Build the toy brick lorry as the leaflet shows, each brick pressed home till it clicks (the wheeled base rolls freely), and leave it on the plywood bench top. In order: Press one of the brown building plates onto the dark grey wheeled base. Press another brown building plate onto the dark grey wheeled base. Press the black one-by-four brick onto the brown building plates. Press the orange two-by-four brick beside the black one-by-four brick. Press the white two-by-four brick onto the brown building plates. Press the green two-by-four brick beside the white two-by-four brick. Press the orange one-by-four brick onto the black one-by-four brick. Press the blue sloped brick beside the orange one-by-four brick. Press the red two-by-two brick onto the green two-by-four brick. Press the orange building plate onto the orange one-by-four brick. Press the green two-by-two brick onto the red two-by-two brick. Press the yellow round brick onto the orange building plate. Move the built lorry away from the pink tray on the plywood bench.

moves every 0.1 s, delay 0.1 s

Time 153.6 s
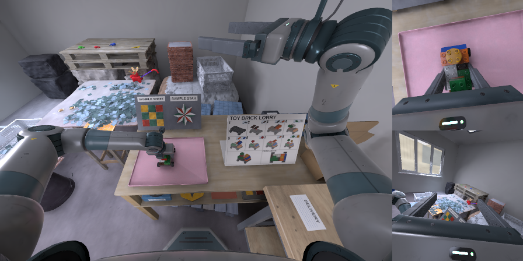C547 R512520357424507564564491577128e609584323 L454672356499595532600500503063e376584314 E500547

L500499499500500500490
L500499499500500500490
hold
hold
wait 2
L501494499
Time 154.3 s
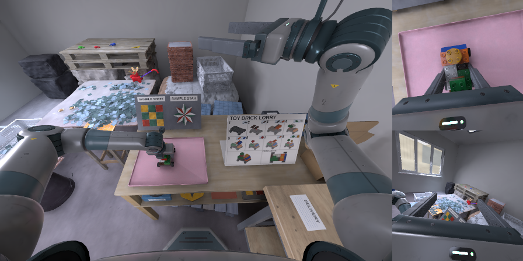C547 R512520357424507564564491577128e609584323 L454672356499595532600500503063e376584314 E500547

L503487497
L512479490500504500500e505490507
L523475481500509500500e510488511
L537478471500517500500e517491515
L547485463500525501500e522497517
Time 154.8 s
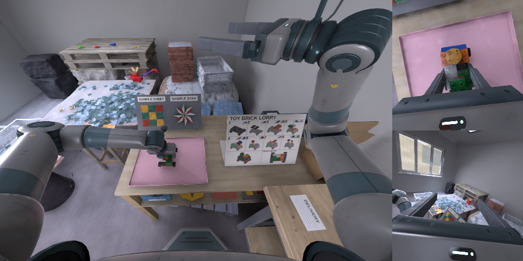C547 R512520357424507564564491577128e609585323 L460665352501595532600500496063e377581316 E500547

L553492460500532500500e526501517
L556496460500537500500e529501518
L557498462500539500500e533498520
L559498466500540500500e538496522
L562498471499540500500e543493523
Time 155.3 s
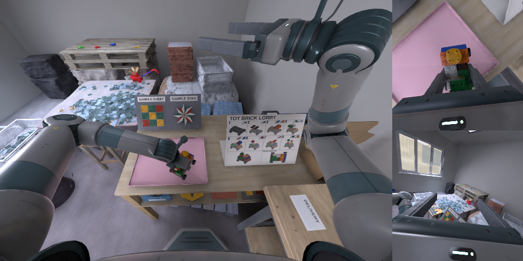C547 R512520357424507564564491577128e609585323 L484662335516595527584501445063e389581324 E500547

L563499476499540500500e548491523
L565498482499540499500e551487522
L565499486500540499500e555483521
L565499491500538499500
L564501494500534499500
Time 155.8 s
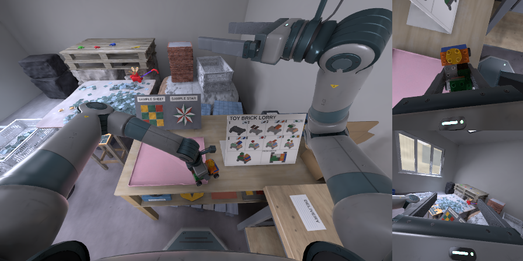C547 R512520357424507564564492577128e609585323 L513662326529595511535500406063e411576335 E500547

L560507496500527499500
L554514497500520499500e553504504
L538519498501511499500
L521520499501505499500
L506516499
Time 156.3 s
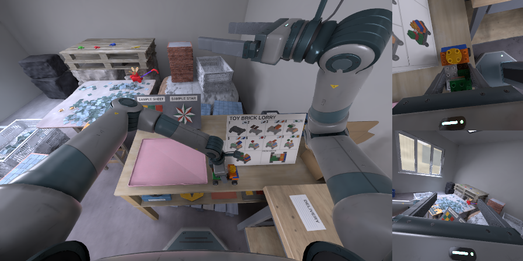C547 R512520357424507564564492577128e609585323 L537668325531595500501500400063e436575339 E500547

L500511499500500500500
L498506499
L499504499
L500503499
L499503499
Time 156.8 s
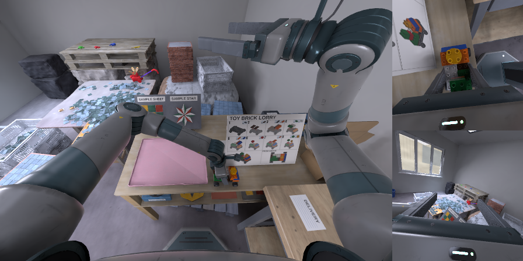C547 R512520357424507564564492577128e609585323 L538673325531595500500500400063e439579338 E500547

hold
hold
hold
hold
hold
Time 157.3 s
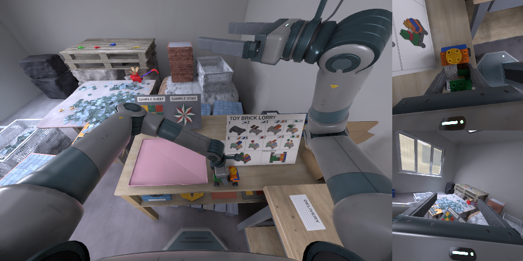C547 R512520357424507564564492577128e609585323 L538673325532595500500500400063e439579338 E500547

hold
L498502499
L498502499500500500513
L498501499
hold
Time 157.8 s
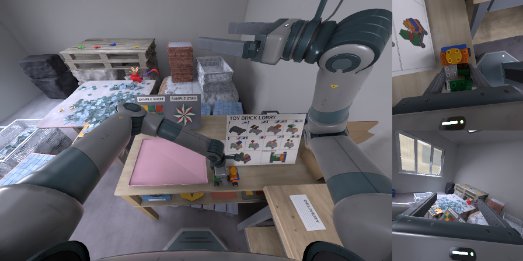C547 R512520357424507564564492577128e609585323 L538673325531595500500500400077e439579338 E500547

L499499500
L499498499
L499493499
L499486499
L499473499
L499460499e499472506
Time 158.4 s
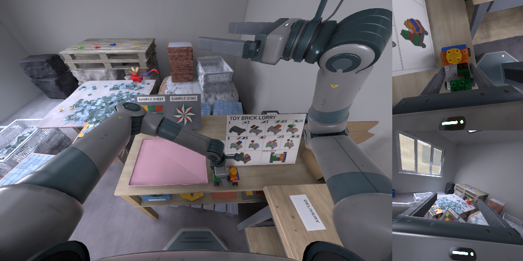C547 R512520357424507564564492577128e609584323 L538671325531595500500500400076e438578338 E500547

L499447499e498463507
L499440498500500500514e497456507
L495438494e494457505
L489439489
L480446481
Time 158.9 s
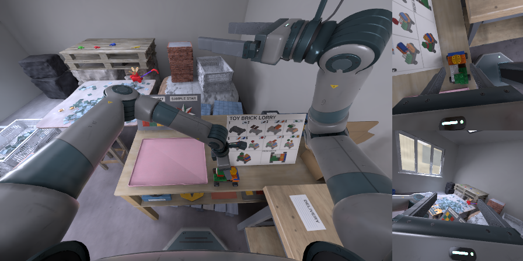C547 R512520357424507564564492577128e609585323 L538649324532595500500500400076e436562341 E500547

L471454473
L467464468
L468473469
L475482475
L483489483
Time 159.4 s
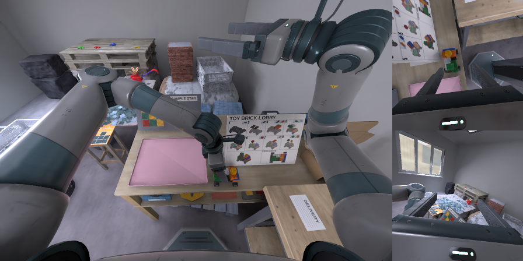C547 R512520357423507564563491577128e609585323 L526629313532595501500501400090e427549341 E500547

L491495491
L495498496500500501500
hold
hold
hold
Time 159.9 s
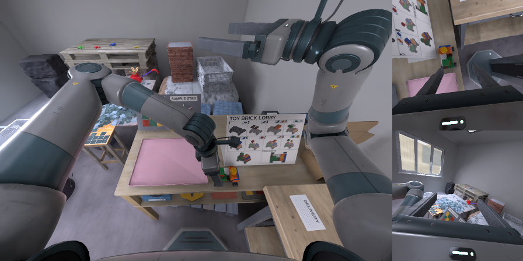C547 R512520357424507564564492577128e609585323 L522626309531595500500500400090e424547340 E500547

hold
hold
hold
hold
hold
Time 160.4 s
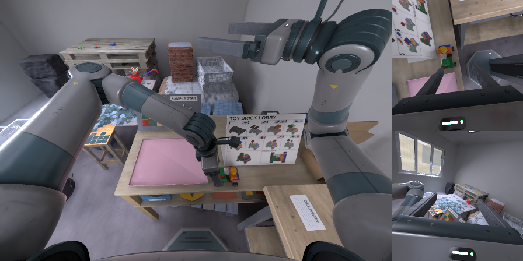C547 R512520357424507564564492577128e609585323 L522626309531595500500500400090e424547340 E500547

hold
hold
hold
hold
hold
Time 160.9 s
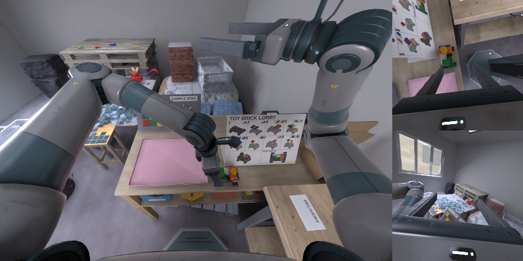C547 R512520357424507564564492577128e609585323 L522626309531595500500500400090e424547340 E500547

done
